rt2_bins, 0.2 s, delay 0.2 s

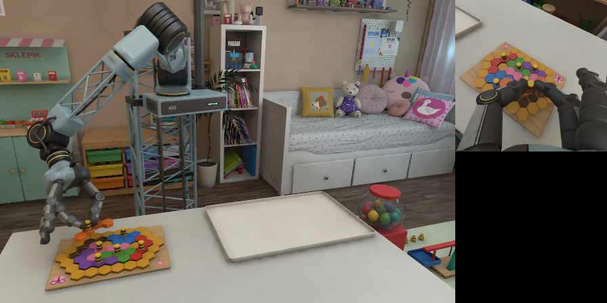R 648 -516 98, 76 15 -63, 26 -96 9, 9, tips 0 -18 175, 30 96 176, 0 14 177, -30 95 177. Camera 1459 -606 541, -79 52 -32, 54 84 2

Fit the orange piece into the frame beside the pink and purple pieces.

0 128 127 119 128 128 129 255 128 128 128 128 128 128 128 128 128 128 128 128
